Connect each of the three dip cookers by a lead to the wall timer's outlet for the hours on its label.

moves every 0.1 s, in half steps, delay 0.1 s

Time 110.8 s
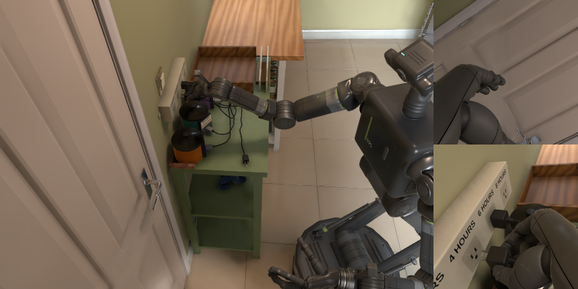C547 R448742547427568508511501599009t514531624i516565625m507545563r490543556l478542551e546753522 L527728357430484570571502571096t515512623i521394624m504394625r487393622l472396602e641782355

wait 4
R503496500
hold
hold
hold
R499498499500502503500
R496498499500504503500
R494498497499504501500
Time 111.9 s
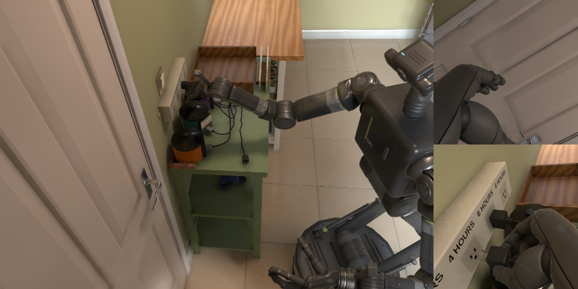C547 R448742547427568508511501599009t514531624i516565625m507545563r490543556l478542551e546753521 L527728357430484570571502571096t515512623i521394624m504394625r487393622l472396602e641782354

R496498499499504501500
R494498500
R493498502
R490496502
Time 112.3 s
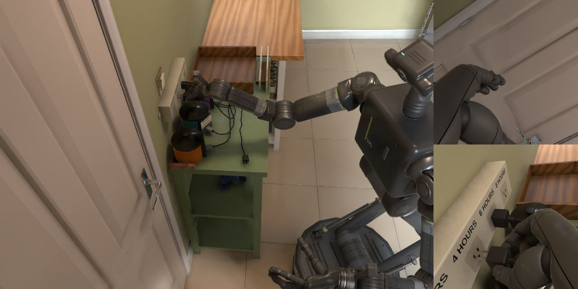C547 R447742547426567509514502599009t514531624i516565625m507545563r490543556l478542551e546752520 L527728357430484570571502571096t515512623i521394624m504394625r487393622l472396602e641782354

R490498502
R493496502
hold
hold
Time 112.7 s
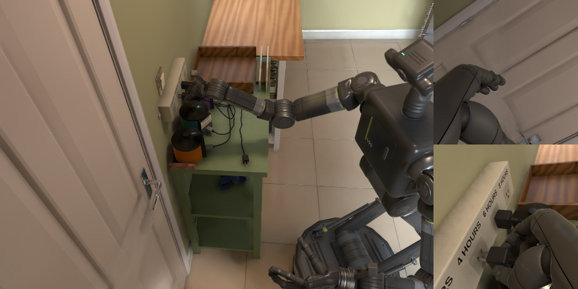C547 R445742548426567509514502599009t514531624i516565625m507545563r490543556l478542551e545750520 L527728357430484570571502571096t515512623i521394624m504394625r487393622l472396602e641782354

hold
hold
R497498497497502500500
R493498499494506500500
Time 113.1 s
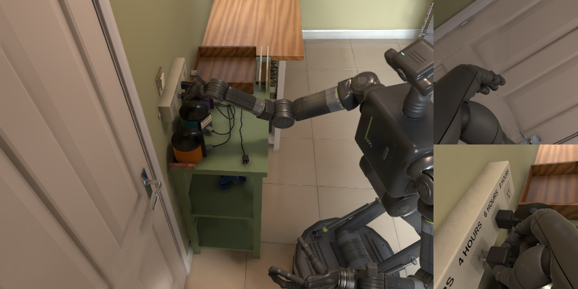C547 R445742548426567509514502599009t514531624i516565625m507545563r490543556l478542551e545750520 L527728357430484570571502571096t515512623i521394624m504394625r487393622l472396602e641782354

R487498499492506500500
R484498499492506500500
R482498499493504499500
R480500500496504499500t508536483
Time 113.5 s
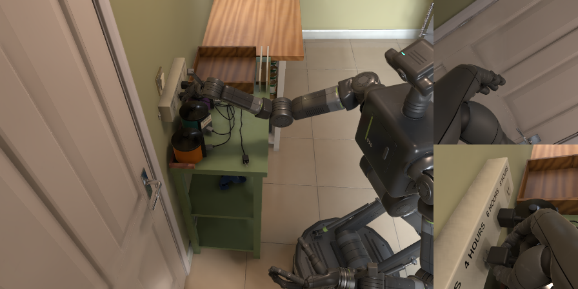C547 R442742548427568509518506598009t513531624i516565625m507545563r490543556l478542551e543747518 L527728357430484570571502571096t515512623i521394624m504394625r487393622l472396602e641782354

R479500499
R479502499
R482502499
hold
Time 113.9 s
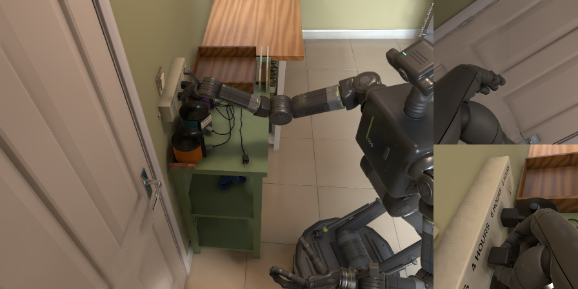C547 R440742548428568510520507598009t512531623i516565625m507545563r490543556l478542551e541743517 L528728357430484570571502571096t515512623i521394624m504394625r487393622l472396602e641782354

hold
R497500500
R506500500
R506498500
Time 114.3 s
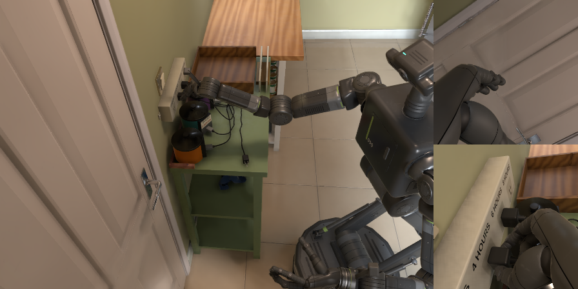C547 R441742548428568510520507598009t512531624i516565625m507545563r490543556l478542551e541743517 L528728357430484570571502571096t515512623i521394624m504394625r487393622l472396602e641782354

R506498500
hold
Rt509536482i506463481
hold
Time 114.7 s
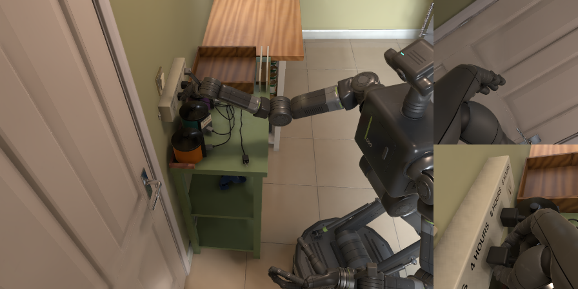C547 R441742548427568509520507598009t513531624i516565625m507545563r490543556l478542551e541744518 L527728357430484570571502571096t515512623i521394624m504394625r487393622l472396602e641782354

hold
R501496499t506525491i503474490
Rt501506499i500494499
R501498499t500499500i501501500
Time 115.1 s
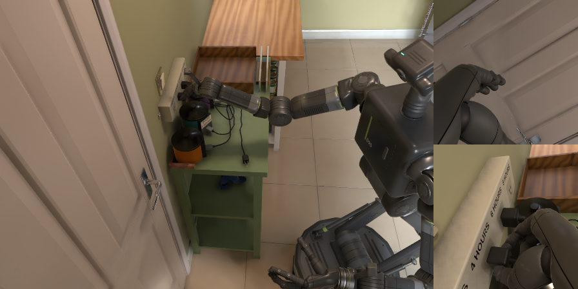C547 R441742548427568509519507598009t513531624i515565625m507545563r490543556l478542551e541744518 L527728357430484570571502571096t515512623i521394624m504394625r487393622l472396602e641782354

Rt501499500i502501500
Rt501499500i501501500
Rt501498500i501501500
Rt501492500i500506500m500499503r500499502l500499501
Rt501491500i499509499m500499507r500497503l500500503
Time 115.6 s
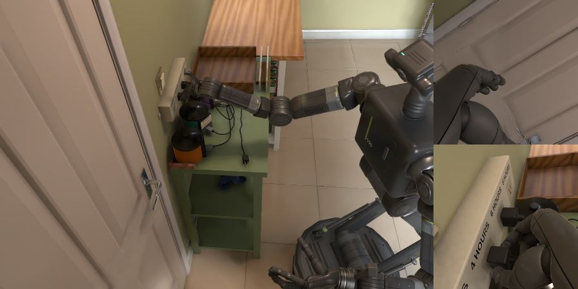C547 R441742548427568509519507598013t513528624i516568626m507545563r490543556l478542551e541744517 L527728357430484570571502571096t515512623i521394624m504394625r487393622l472396602e641782354

Ri499507499m500498507r500498506l500499503
Rt501497500i499501500m500500506r500499504l501498506
Rm500500505r500500503
Rr500500502l500500503
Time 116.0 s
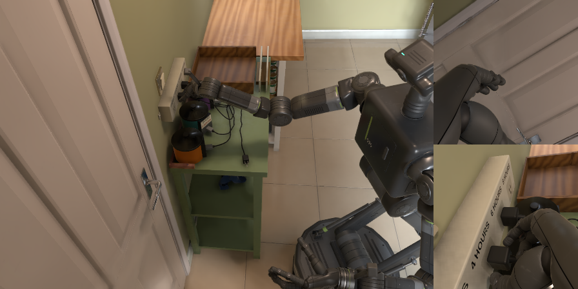C547 R441742548427568509519508598025t514520624i515576625m507543570r490540561l478540555e541744517 L527728357430484570571502571096t515512623i521394624m504394625r487393622l472396602e641782354

R504496501i500499500r500500502l500500502
R516490501500494500500r500500502
R531482500499488501500r500500502
R557468496499478501500m499500501r500500502
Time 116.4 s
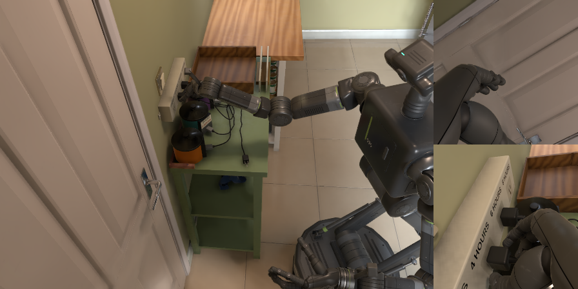C547 R441742548427568508518507598024t515519624i515574625m507543574r490540564l478540559e542745518 L527728357430484570571502571096t515512623i521394624m504394625r487393622l472396602e641782354

R576458493500468503500e537556539
R583466489501462501500e545560543
R580484483501460501500e547558540
R569508475501458501500
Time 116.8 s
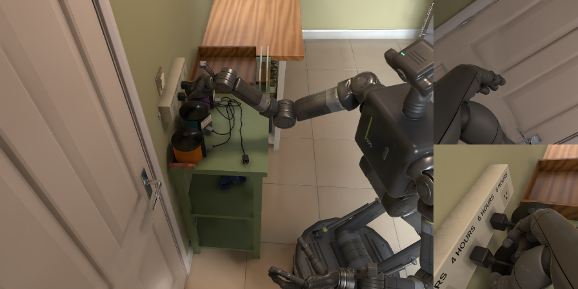C547 R454735546426567495500508600024t515519624i515574625m506543574r490540566l478539559e548755524 L527728357430484570571502571096t515512623i521394624m504394625r487393622l472396602e641782354

R560526469501456501500
R552538467501458501500
R548544465500458503500
R546546464500458503500
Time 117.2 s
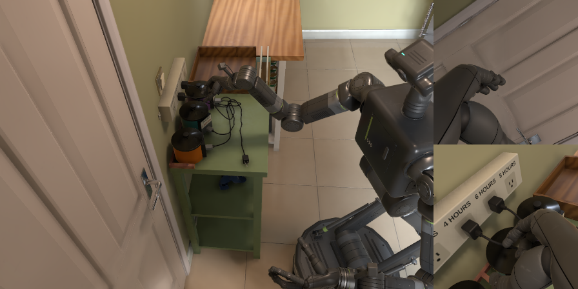C547 R466739540429566475473506596024t515519624i515574625m506543574r490540566l478539559e558766529 L527728357430484570571502571096t515512623i521394624m504394625r487393622l472396602e641782354

R546546464500458503500
R548546465500458500500
R546546464500458500500
R546546464501456501500
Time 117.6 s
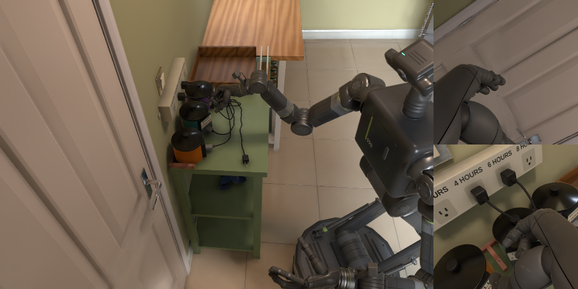C547 R475748532438566457448506585024t515519624i515574625m506543574r490540566l478539559e570776532 L527728357430484570571502571096t515512623i521394624m504394625r487393622l472396602e641782354

R545546463500458503500
R545546465500458503500e563524522
R545546463500458503500e561520520
R543546464501458501500
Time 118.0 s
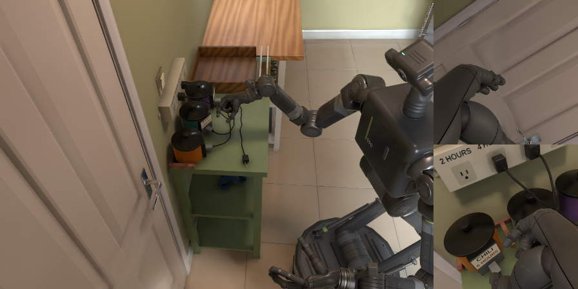C547 R484757525451565442426504567024t515519624i515574625m506543574r490540566l478539559e582782535 L527728357430484570571502571096t515512623i521394624m504394625r487393622l472396602e641782354

R545546463501458501500
R543546464501458501500
R540546464499458501500
R538546467499458501500
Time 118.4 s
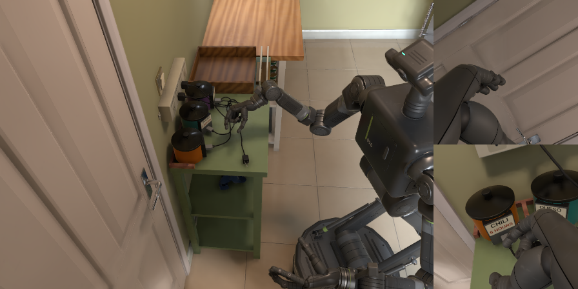C547 R494766517468565431410502544024t515519624i515574625m506543574r490540566l478539559e593784539 L527728357430484570571502571096t515512623i521394624m504394625r487393622l472396602e641782354

R535548467500458503500
R529550473501458501500
R522552477501458501500
R512552484501460501500
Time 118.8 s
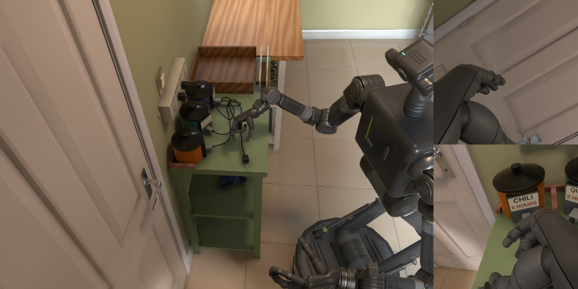C547 R502776511488565425402501517024t515519624i515574625m506543574r490540566l478539559e599785541 L528728357430484570571502571096t515512623i521394624m504394625r487393622l472396602e641782354

R507550490500462503500
R501538496499470501500
R500526497500480500500
hold
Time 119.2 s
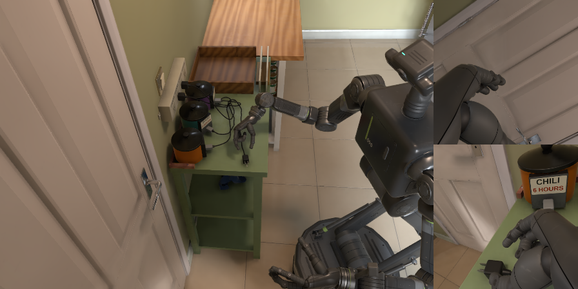C547 R504785508506565424400500493024t515519624i515574625m506543574r490540566l478539559e598783544 L527728357430484570571502571096t515512623i521394624m504394625r487393622l472396602e641782354

R500504500
hold
R500500500500500500500
hold
R499504496
R498514487
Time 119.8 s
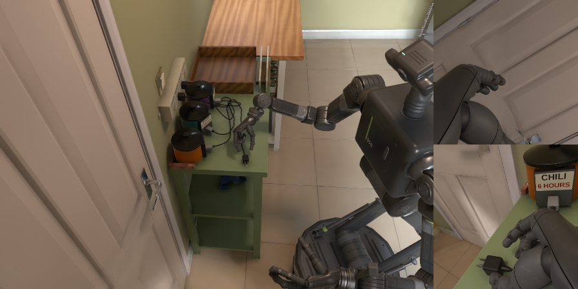C547 R504787508509565425401500488024t515519624i515574625m506543574r490540566l478539559e597783544 L527728357430484570571502571096t515512623i521394624m504394625r487393622l472396602e641782354

R500526480
R501536476
R501536479
R500530486
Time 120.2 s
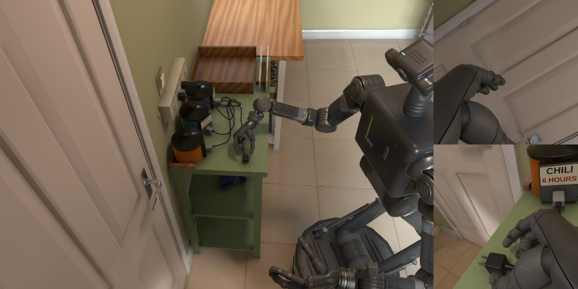C547 R504791505509565425401500488024t515519624i515574625m506543574r490540566l478539559e598784542 L527728357430484570571502571096t515512623i521394624m504394625r487393622l472396602e641782354

R501520493
R500510497
hold
hold
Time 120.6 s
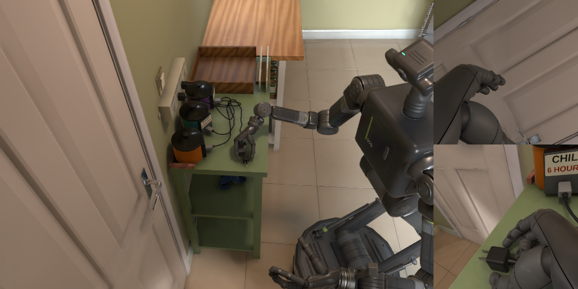C547 R505796503509565425401500488024t515519624i515574625m506543574r490540566l478539559e599786540 L527728357430484570571502571096t515512623i521394624m504394625r487393622l472396602e641782354

Rt500505500i499495500
hold
Ri500495500
Rt500504500i500494500
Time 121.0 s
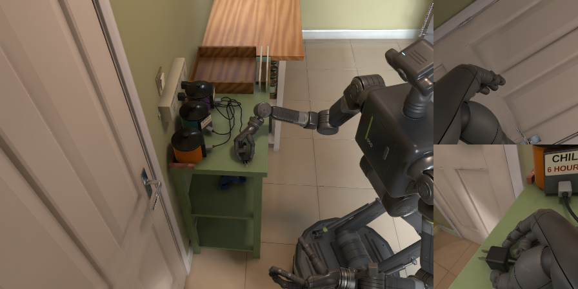C547 R505796503509565425401500489018t515524624i515571626m506543574r490540566l478539559e599786540 L527728357430484570571502571096t515512623i521394624m504394625r487393622l472396602e641782354

Ri500494500
Rt500504500i500494500
Rt500504500i501494500
Rt500501500i500497499
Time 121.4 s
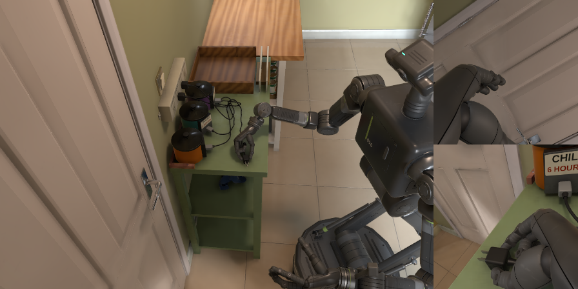C547 R505796503509565425401500489013t515527624i515565626m506543574r490540566l478539559e599786540 L527728357430484570571502571096t515512623i521394624m504394625r487393622l472396602e641782354

Rt501505499i501493498m500500499r500500499
Rt501510497i501489496m501500497r500500497l500500498
Rt501513496i502487496l501500497
Rm500500497r500500497
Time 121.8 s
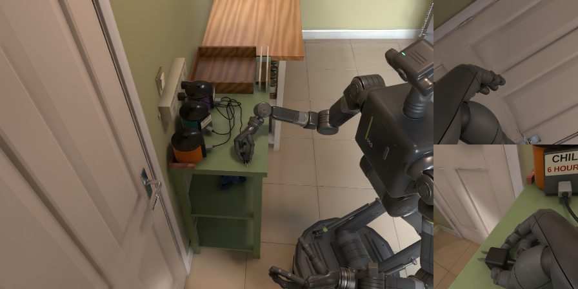C547 R505796503509565425401500489011t515527624i515563625m506543572r490540564l478540558e599786540 L527728357430484570571502571096t515512623i521394624m504394625r487393622l472396602e641782354

Rt501514497m500500497r500500497l501501498
Rt501513497m500500497r500500497l501500498
Rm500500497r500500497l500500498
hold
Rm500500497r500501497l500500498
hold
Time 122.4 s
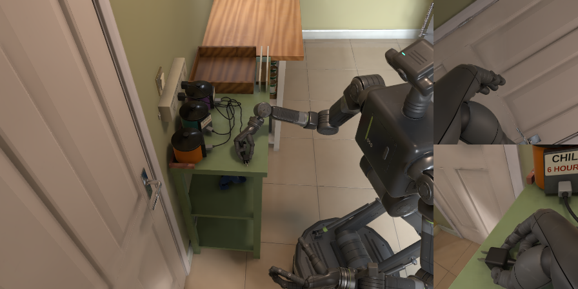C547 R505796503509565425401500489011t515527624i516563625m507544567r490540559l479540554e599786540 L527728357430484570571502571096t515512623i521394624m504394625r487393622l472396602e641782354

Rm500500497l500501498
hold
R497500500m500501498r499501499l500501499
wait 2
Rm500501499r500502499l500501499
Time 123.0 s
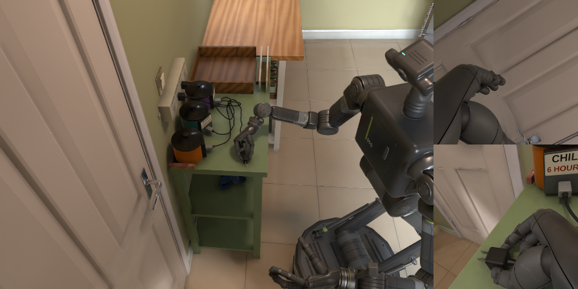C547 R504796503509565425401500489011t515527624i516563625m507544563r490541557l478541552e599786540 L527728357430484570571502571096t515512623i521394624m504394625r487393622l472396602e641782354

hold
R500496500t501517495i502484495r500501500
R500484500500506500500t503529490i505473489m500499501r500500501l501499501
R500466500500514500500t505537483i507464482
R500442500500526500500t505537483e514506491
R499424501501536499500t505538483i508464481m500501500r500501499l500501499e511508489
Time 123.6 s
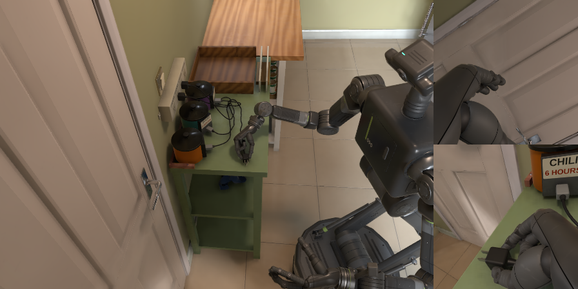C547 R504793503506565424400500492010t515528624i515563625m507544563r490543557l478541552e600786540 L527728357430484570571502571096t515512623i521394624m504394625r487393622l472396602e641782354

R493418507501542499500t505537483i508463481e503506486
R485424510501542499500m500501499
R475432515500542500500
R469440517500542500500
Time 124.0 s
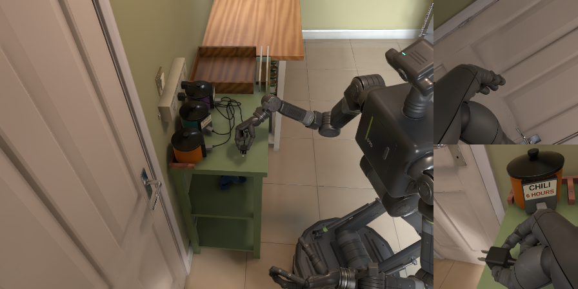C547 R502779504487566426402501518010t515529624i515563625m507545563r490543556l478542551e600787538 L528728357430484570571502571096t515512623i521394624m504394625r487393622l472396602e641782354

R464448520501542499500
R459450522501544499500
R455454523501544499500
R454456525500544500500
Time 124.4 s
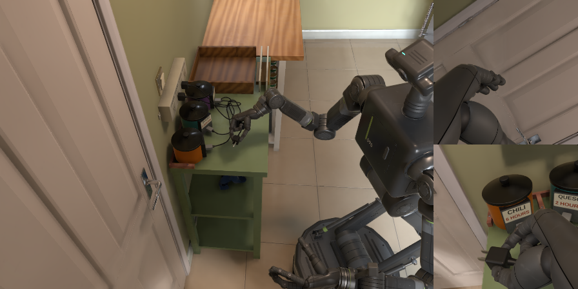C547 R495768508467566433411501545010t515529624i515563625m507545562r490543556l478542551e594787534 L527728357430484570571502571096t515512623i521394624m504394625r487393622l472396602e641782355

R454460525500542500500
R454460525501542499500
R454458525503542500500
R451456525503544500500
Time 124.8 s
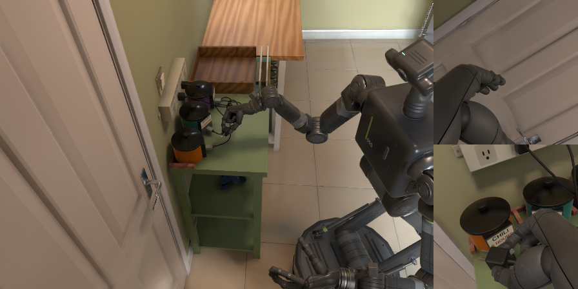C547 R486760514450567445427501568010t515529624i515563625m507545562r490543556l478542551e583785528 L527728357430484570571502571096t515512623i521394624m504394625r487393622l472396602e641782355

R451458525501544499500
R452458523501544499500
R451458525500544500500
R449460523501544501500
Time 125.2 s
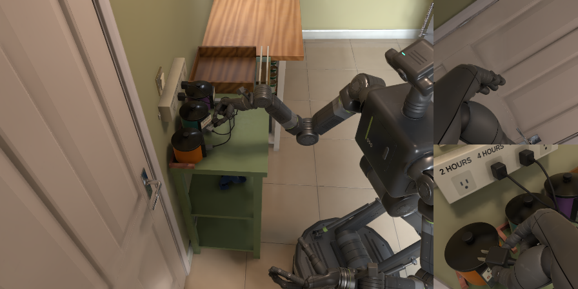C547 R476752519437568462449501586010t515529624i515563625m507545562r490543556l478542551e571779521 L527728357430484570571502571096t515512623i521394624m504394625r487393622l472396602e641782355

R445464522501544499500
R441468521501542499500
R435472518501542499500e437440476
R430478515500542500500e439432491
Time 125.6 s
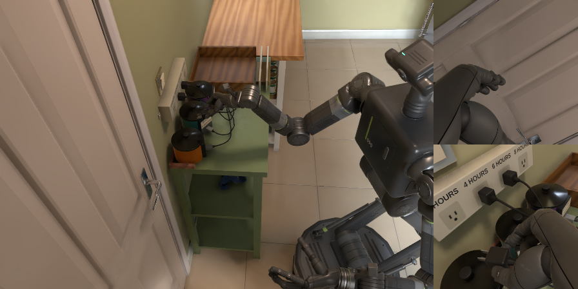C547 R465746524429568482476501597010t515529624i515563625m507545562r490543556l478542551e559771514 L527728357430484570571502571096t515512623i521394624m504394625r487393622l472396602e641782355

R427482512500542500500e440426490
R428488511501538501500e445424488
R444494507503528500500e457436489
R463498503501518499500e472454498
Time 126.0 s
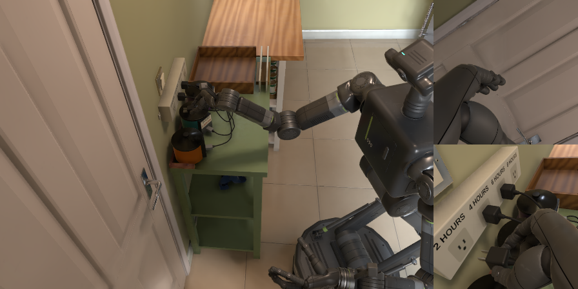C547 R451742527427568502503500600010t515529624i515563625m507545562r490543556l478542551e548757512 L527728357430484570571502571096t515512623i521394624m504394625r487393622l472396602e641782355

R485498504500510500500
hold
hold
hold
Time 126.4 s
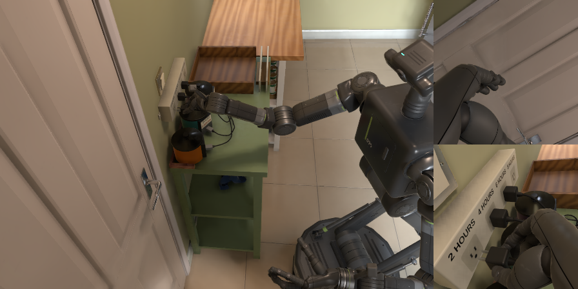C547 R445743528428568509512499599010t515529624i515563625m507545562r490543556l478542551e544751511 L527728357430484570571502571096t515512623i521394624m504394625r487393622l472396602e641782354

hold
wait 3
R504496501
hold
hold
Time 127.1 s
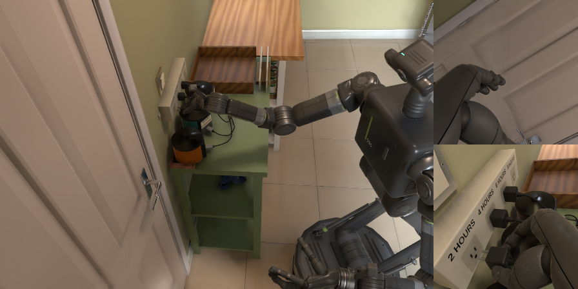C547 R446742528427568509511500599010t515529624i515563625m507545562r490543556l478542551e544751511 L527728357430484570571502571096t515512623i521394624m504394625r487393622l472396602e641782354

hold
R499498501501502501500
R499498501501502504500
R497496500503502506500
R497498500
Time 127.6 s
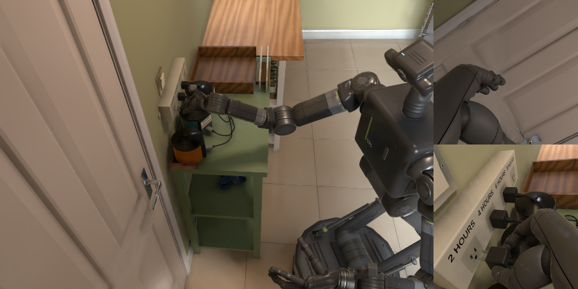C547 R445742528427567510512499599010t515529624i515563625m507545562r490543556l478542551e544751511 L527728357430484570571502571096t515512623i521394624m504394625r487393622l472396602e641782354

R496498501
R492498503
R489496503
R489496503
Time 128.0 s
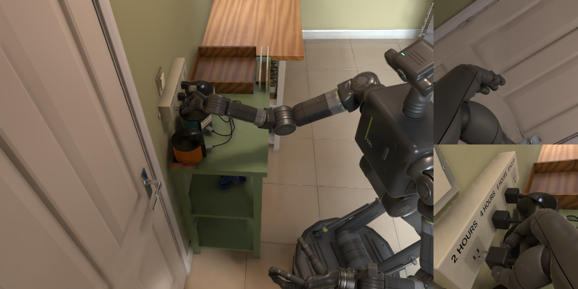C547 R444742528426566511513498599010t515529624i515563625m507545562r490543556l478542551e544751511 L527728357430484570571502571096t515512623i521394624m504394625r487393622l472396602e641782354

hold
R499498501501500501500
hold
hold
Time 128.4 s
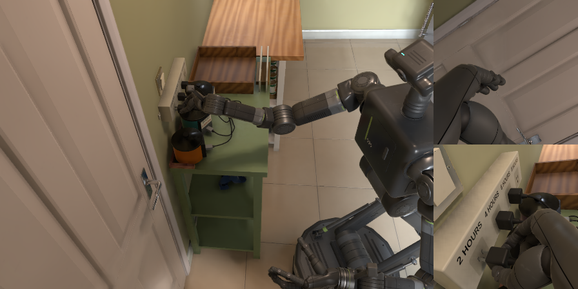C547 R442742528426566511513498599010t515529624i515563625m507545562r490543556l478542551e543749510 L527728357430484570571502571096t515512623i521394624m504394625r487393622l472396602e641782354

hold
R497498500497502500500
R493498502494506500500
R487496502492506500500
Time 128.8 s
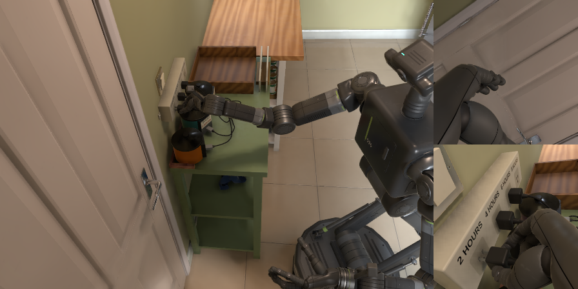C547 R442742528426566511513499599010t515529624i515563625m507545562r490543556l478542551e543749510 L527728357430484570571502571096t515512623i521394624m504394625r487393622l472396602e641782354

R484498502492506500500t504536483
R484498502493506499500
R482500502
R482500502
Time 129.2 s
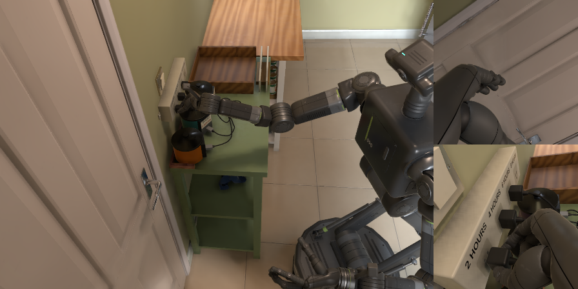C547 R440742528427567511518503598010t513530623i515564625m507545562r490543556l478542551e541745508 L527728357430484570571502571096t515512623i521394624m504394625r487393622l472396602e641782354

R480502500
R484502502
hold
hold
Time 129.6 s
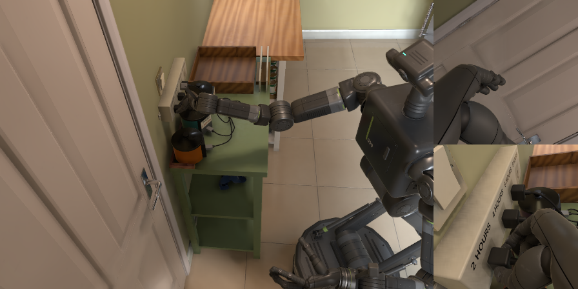C547 R438742528427567511519504598009t512530623i515564625m507545562r490543556l478542551e539741507 L528728357430484570571502571096t515512623i521394624m504394625r487393622l472396602e641782354

hold
R497500500t509535484
R504500501
R504498501
R504498501
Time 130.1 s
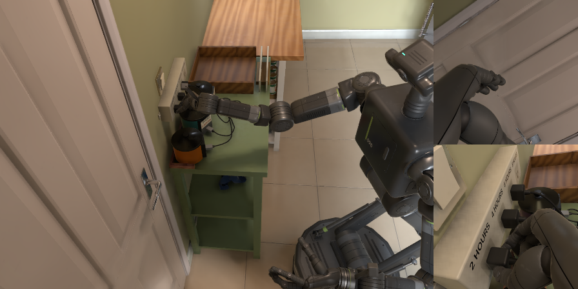C547 R438742528427567511518503598010t514530624i515564625m507545562r490543556l478542551e540742508 L527728357430484570571502571096t515512623i521394624m504394625r487393622l472396602e641782354

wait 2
Rt506528489i506470487
R500498500t502510497i502489497
Rt500499500i500501500
Rt500499500i500501500
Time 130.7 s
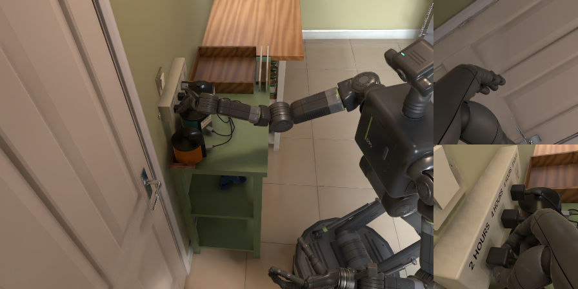C547 R438742528427567511518503598011t514529624i515564626m507545562r490543556l478542551e540743508 L527728357430484570571502571096t515512623i521394624m504394625r487393622l472396602e641782354

Rt500499500i500501500
Rt500498500i500501500
Rt501495500i500505500m500499502r500499501l500499501
Rt501492500i500509499m500499505r500500503
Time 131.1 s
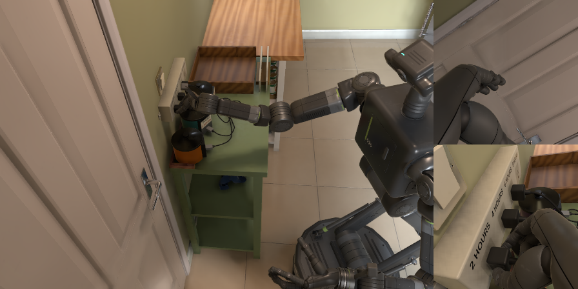C547 R438742528427567511518503598015t513526624i515567626m507545562r490543556l478542551e540743508 L527728357430484570571502571096t515512623i521394624m504394625r487393622l472396602e641782354

Ri500507499m500499506r500499504l501498505
Rt501497501i500503500m500500506r500497505l501499503
Rm499500506r500498506l501499506
R507494501m499499505r500500503l500499504
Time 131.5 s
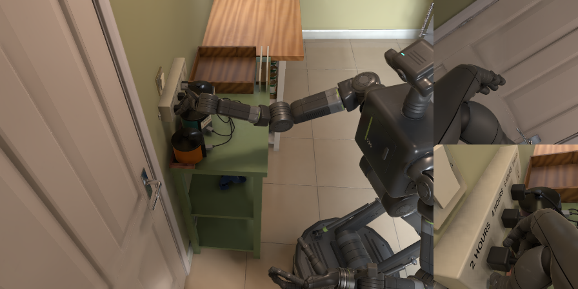C547 R438742528427567511518503598025t515519624i515575625m507544570r490541561l479540555e540743508 L527728357430484570571502571096t515512623i521394624m504394625r487393622l472396602e641782354

R518488501r500500503l500499504
R538478498m500500502r500500502
R561464495
R580454492
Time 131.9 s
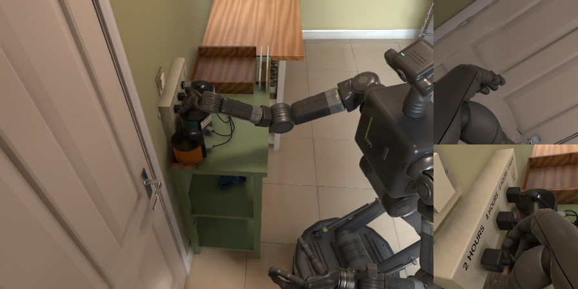C547 R443740528427567511518504598024t515520625i515575626m506543574r490541565l478539559e541745508 L527728357430484570571502571096t515512623i521394624m504394625r487393622l472396602e641782354

R595450491
R597454491e519534515
R599458490e517528517
R592462492
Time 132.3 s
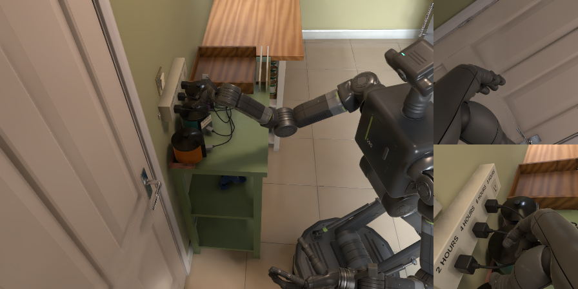C547 R460731526426567511518504598024t515520625i515575626m506544574r490541566l478539560e545753510 L527728357430484570571502571096t515512623i521394624m504394625r487393622l472396602e641782354

R578468492
R559476496
R540482497e504508487 L501498501
R523490500e503506480
